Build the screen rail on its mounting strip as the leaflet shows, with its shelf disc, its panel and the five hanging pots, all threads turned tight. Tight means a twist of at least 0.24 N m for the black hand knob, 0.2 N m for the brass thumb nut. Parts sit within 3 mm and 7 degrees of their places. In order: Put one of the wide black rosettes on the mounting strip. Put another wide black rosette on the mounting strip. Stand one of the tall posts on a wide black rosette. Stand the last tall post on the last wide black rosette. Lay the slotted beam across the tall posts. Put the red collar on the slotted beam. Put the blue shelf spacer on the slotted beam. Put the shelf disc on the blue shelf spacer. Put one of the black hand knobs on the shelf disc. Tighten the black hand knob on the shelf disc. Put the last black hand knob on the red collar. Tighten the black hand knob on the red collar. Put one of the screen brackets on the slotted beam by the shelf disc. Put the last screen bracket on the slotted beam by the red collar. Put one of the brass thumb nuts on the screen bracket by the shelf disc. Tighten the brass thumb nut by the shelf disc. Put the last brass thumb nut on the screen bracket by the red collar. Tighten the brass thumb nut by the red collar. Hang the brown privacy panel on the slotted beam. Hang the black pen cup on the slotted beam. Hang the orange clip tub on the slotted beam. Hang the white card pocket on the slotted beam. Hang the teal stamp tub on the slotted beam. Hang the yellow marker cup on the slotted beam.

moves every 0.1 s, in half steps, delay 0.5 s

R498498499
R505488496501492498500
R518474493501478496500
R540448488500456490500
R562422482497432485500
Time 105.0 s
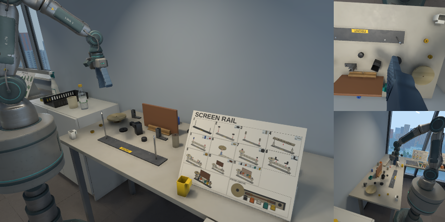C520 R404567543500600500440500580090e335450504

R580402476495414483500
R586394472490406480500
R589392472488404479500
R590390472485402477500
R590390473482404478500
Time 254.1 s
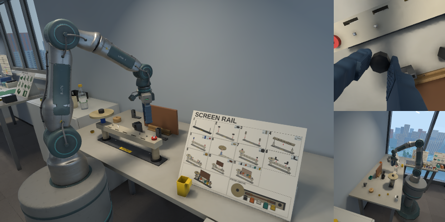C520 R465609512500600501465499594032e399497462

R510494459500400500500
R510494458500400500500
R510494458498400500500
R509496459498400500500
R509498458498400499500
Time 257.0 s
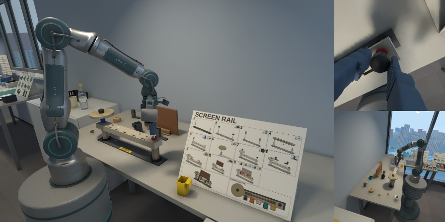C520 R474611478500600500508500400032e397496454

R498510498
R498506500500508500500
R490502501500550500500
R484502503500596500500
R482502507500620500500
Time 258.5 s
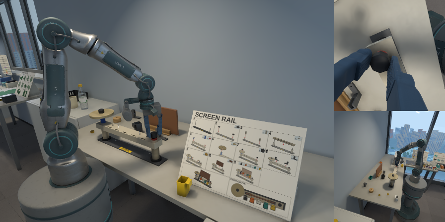C520 R470616482501600499400501491032e397496455

R514502505501626498500
R514502502501626498500
R515502499500626498500
R514502494500628498500
R512502491500628498500
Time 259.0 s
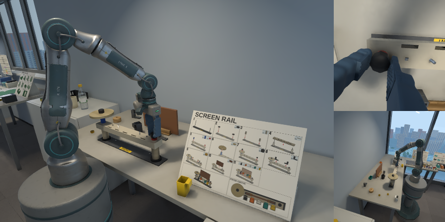C520 R472616486500600499449501586032e400497457

R510502488499628498500
R506502485499626498500
R502502484498626499500
R498502484498626499500
R495500483498628500500
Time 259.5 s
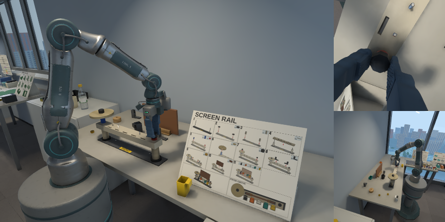C520 R476616486500600500555500583032e403497458

R492496484498628500500
R488494486498626500500
R486490489498618501500
R489490493500576500500
R494488498500532500500
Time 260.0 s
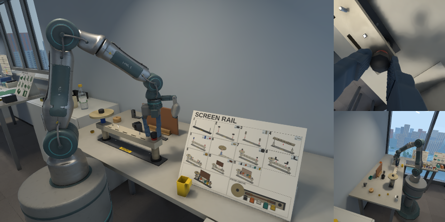C520 R478616482500600501599500487032e404497457

hold
hold
R497494501
R499498502500492500510
R505498503500450500508
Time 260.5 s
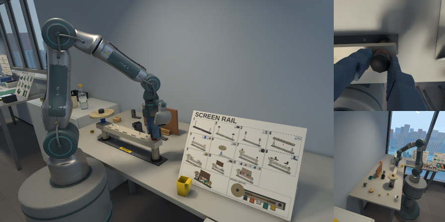C520 R476616479501600500552500414032e401497455

R512498507500404500500
R513498513500380500500
R507500518500374500500
R501498520500374500500
R497498519500374500500
R493500518502374500500
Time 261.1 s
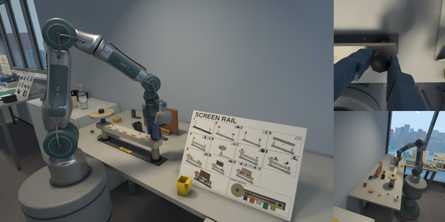C520 R477616479500600500569500427038e402497456

R488500518502374500500
R485498515500376500500
R482496511500376500500
R480498507501376502500
R478498505503374501500
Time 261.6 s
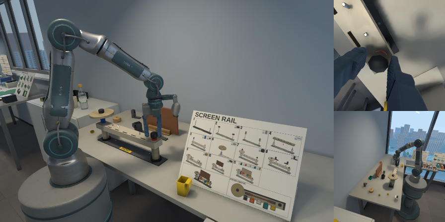C520 R478616484500600499598500519040e404498457

R479498499502374499500
R478498495500374500500
R480498490500376500500
R483496488500376500500
R486498482499376502500
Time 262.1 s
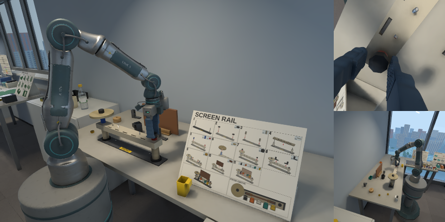C520 R475616487500600499525501597040e403497458

R489498481498374501500
R494498480500374500500
R499498480500374500500
R503498478500376500500
R508498481500376500500
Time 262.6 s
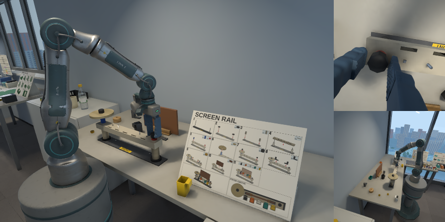C520 R470616485501600500417501556040e398496456

R512498483500374500500
R514498488498374499500
R515498493499374498500
R513496500499390498481
R502498501500474500500
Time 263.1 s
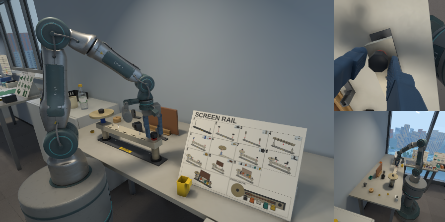C520 R469616481500600500409500460040e396496455

R490498503500566500500
R482498507500616500500
R482498511500626500500
R486498512500626500500
R489498515500626500500
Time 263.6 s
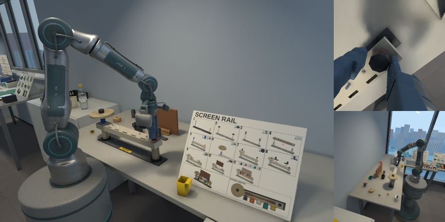C520 R473616478501600500493500400040e399496455

R493498517500624500500
R495498517502626501500
R499498516502626498500
R503498516502626498500
R506498515502624499500
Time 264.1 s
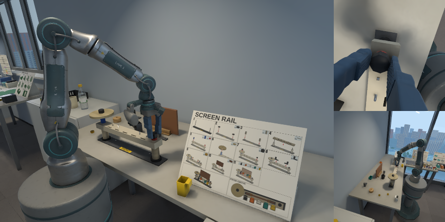C520 R471616480501600499420500440033e397496455

R511498512502626499500
R512498508500626497500
R514498505500626497500
R514498502501626498500
R515498497500626498500
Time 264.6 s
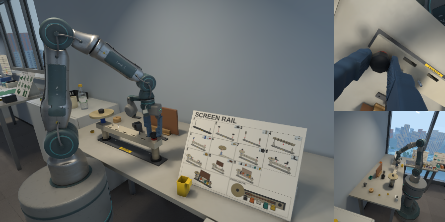C520 R470617485500600499411500546033e398496456

R514498494498626498500
R512498491498626499500
R509498486499626498500
R505498485499626498500
R502498484497624500500
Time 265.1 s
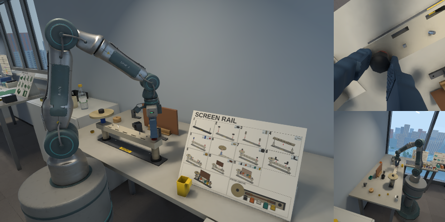C520 R474617487499600500503500600033e402497457

R499498482498624499500
R495498483498626500500
R492498484500626500500
R488498485500626500500
R487498489498610501510
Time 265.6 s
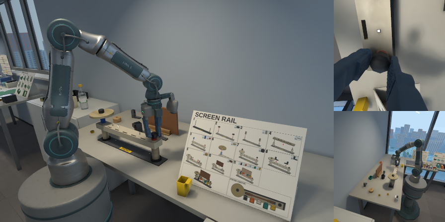C520 R478617484500600501591499541033e404497457

R496498495498526501507
R506498505499434502500
R511498512500384500500
R509498516500374500500
R503496519500374500500
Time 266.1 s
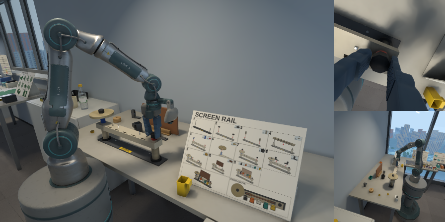C520 R477617480501600500577499436033e402497456

R497496521500374500500
R493498520502376500500
R488498518502376500500
R485498515500374500500
R483498513500374500500
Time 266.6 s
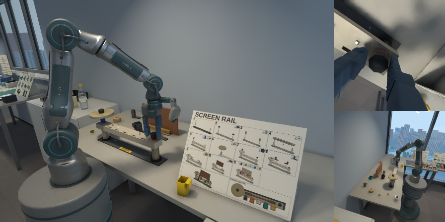C520 R478617481500600500597500475040e404497457

R481498508501376502500
R479498504501376502500
R477498500500374500500
R478498495500374500500
R480498490500376500500
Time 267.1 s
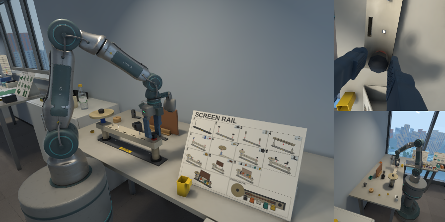C520 R477617486500600500565500576040e404497458

R482496486500376500500
R485498484499374502500
R489498481500374503500
R493498479501374502500
R498498478500376500500
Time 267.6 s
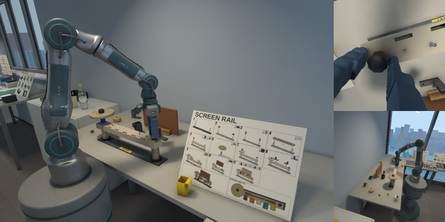C520 R472617487500600499459501591040e400497457

R503498480500376500500
R508498481498374500500
R512498483500374500500
R514498488500374500500
R518498493500374500500
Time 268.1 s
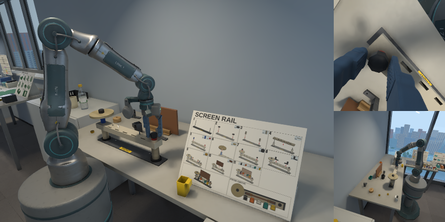C520 R469617483500600500400500503040e397496455

R515498499499382498500
R510498499499426498500
R502496500500470500500
R498496500500496500500
R498498500
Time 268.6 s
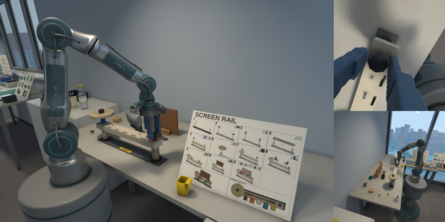C520 R472617478500600500454500411040e398496455

R496498500500510498482
R490498501500550500500
R484498503500596500500
R482498507500620500500
R484498509500624500500
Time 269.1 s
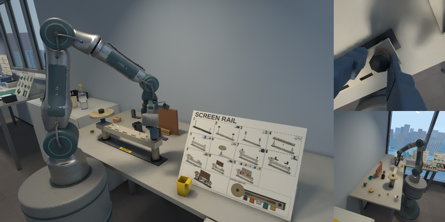C520 R474617478500600500508500400040e400497455

R486498512500626500500
R489498515500626500500
R492498517500626500500
R495498517501626498500
R499498516502624498500
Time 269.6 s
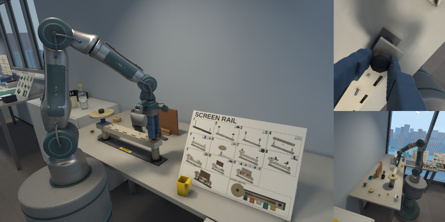C520 R471617479501600499444500417032e398496455

R503498516502624498500
R506498513501626498500
R508498512502626499500
R512498508502626499500
R514498505501626498500
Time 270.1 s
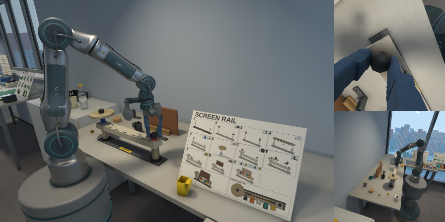C520 R470617483500600499400500503032e398496456

R514498502501626498500
R515498499500626498500
R512498494500626498500
R512498491499626498500
R509498486499626498500
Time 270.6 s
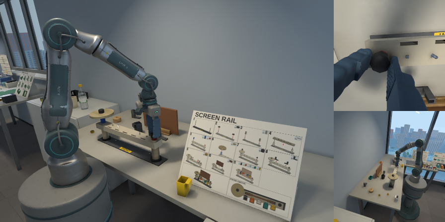C520 R472617486499600500459500591032e401497457

R506498485499626498500
R502498484498626499500
R498498484498626499500
R495498483498626500500
R492498484498626500500
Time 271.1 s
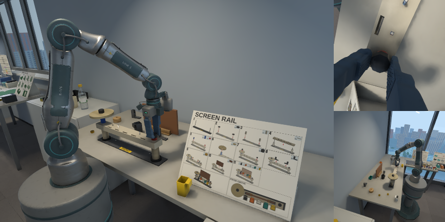C520 R477617486500600501564500577032e403497458

R488498487498626501500
R487498489500610500510
R497498497500526500508
R507500503499436502500
R513500513499384502500
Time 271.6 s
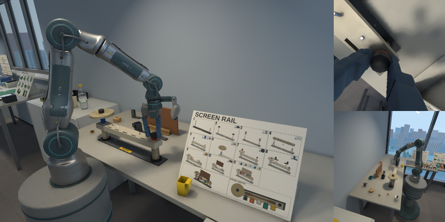C520 R478617481501600500594500465032e403497456

R509498516500374500500
R501496520500374500500
R497496519500374500500
R493498520500374500500
R488498518502376500500
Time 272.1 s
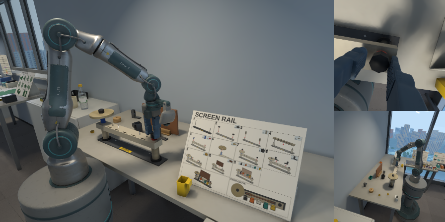C520 R477617480501600500576500435040e403497456

R485498515502376501500
R483498512502376501500
R481498508500374500500
R478498505502374499500
R477496500502374499500
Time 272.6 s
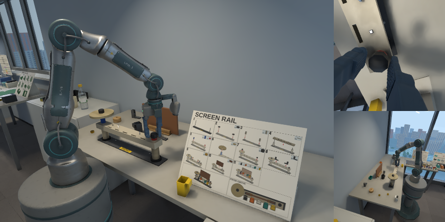C520 R478617484500600499591500541040e405498458

R478498495500376502500
R480498490500376502500
R482498486500376500500
R486498482500374500500
R489498481500374500500
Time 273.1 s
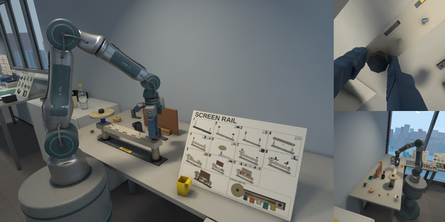C520 R473617488500600500492500600040e401497457

R494498480498374501500
R499498480500376500500
R503498480500376500500
R508498479500374500500
R512496483498374499500
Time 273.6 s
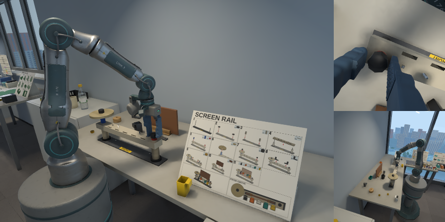C520 R470617485501600500411501546040e398496456

R514498488498374499500
R516498494500374500500
R515498499500392500481
R502498501500474500500
R488498503498566500500
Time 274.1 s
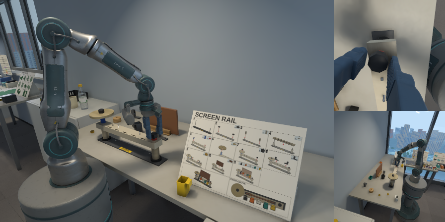C520 R470617479500600500427500432040e397496455

R483498507500616498500
R482498509499626498500
R486498512500626500500
R489498515501626502500
R493498517502626501500
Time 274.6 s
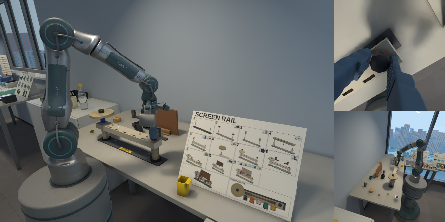C520 R473617478500600500493500400033e399496455

R495498517502626501500
R499498516502624498500
R503498516502624498500
R506498515502626499500
R509498513502626499500
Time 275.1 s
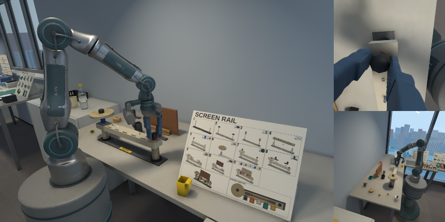C520 R470617481501600499409500459032e397496455

R512498508500626497500
R514498505500626497500
R514498502499626497500
R515498497500626500500
R514498494500626500500
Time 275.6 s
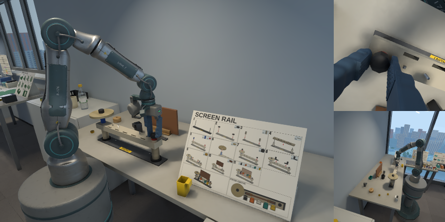C520 R471617486499600499431500573033e400497457

R512498491498626499500
R509498486497626499500
R505498485499626498500
R502498484498626499500
R499498482498626499500
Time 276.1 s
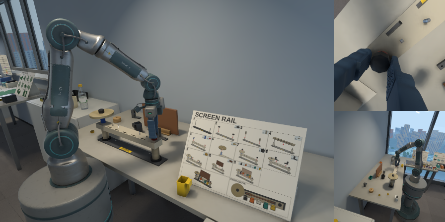C520 R475617487499600500525500597033e403497458

R495498483498626500500
R491498484498626500500
R488498485500626500500
R485498488500618500500
R489498493498576501500
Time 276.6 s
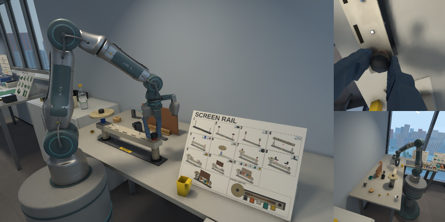C520 R478617483500600501598499520032e404497457

hold
hold
R497498501500500500500
R499498502500492500510
R505498503500452500507
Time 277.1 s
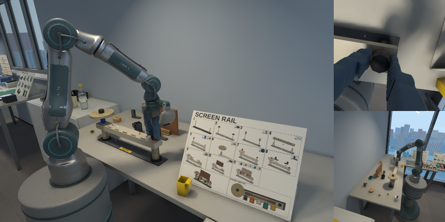C520 R476617479501600500561500421032e402497456

R512498507500408500500
R511496511500382500500
R506498516500378500500
R502498520502378499500
R500498521502378499500
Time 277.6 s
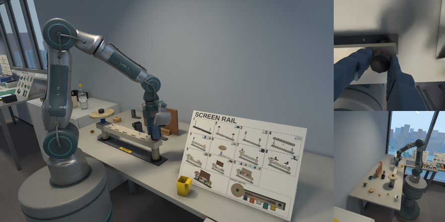C520 R476617479500600500555500417033e402497456

R495496518500378500500
R491498517500378500500
R485498516502378501500
R482498512502378501500
R480498508500378500500
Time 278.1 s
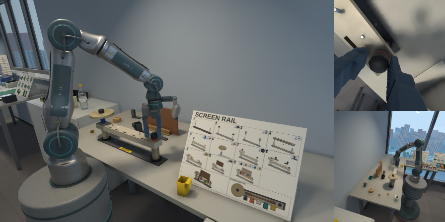C520 R478617483500600500600500505040e404498457

R480498505500378500500
R477498501500378500500
R478498496500378502500
R479498491500378502500
R482498490500378500500
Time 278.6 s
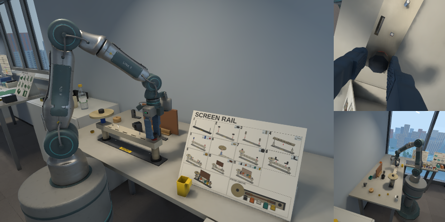C520 R475617487500600500531500595040e403497458

R485496486500378500500
R487496482500378500500
R493498478499378503500
R496498478501378502500
R501498482500378500500
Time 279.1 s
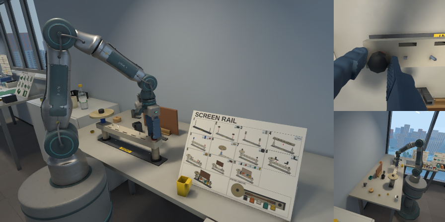C520 R471617486500600499438501578040e400497457

R504498480500378500500
R509498484498378499500
R513498485500378500500
R516498491500378500500
R514498495500394500482
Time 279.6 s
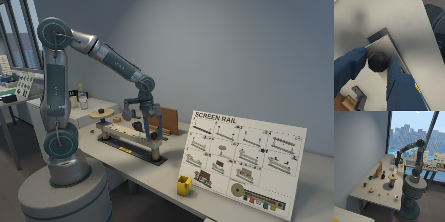C520 R469617482500600500402500481040e397496455

R503498503499476498500
R489498507500564498500
R481498508500614498500
R483498511500624500500
R486498515500624500500
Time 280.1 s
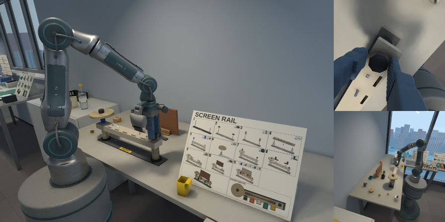C520 R472617478500600500471500404040e399496455

R488498516501624499500
R492498518503624499500
R497498518502624499500
R501498518502624498500
R504498515502622500500
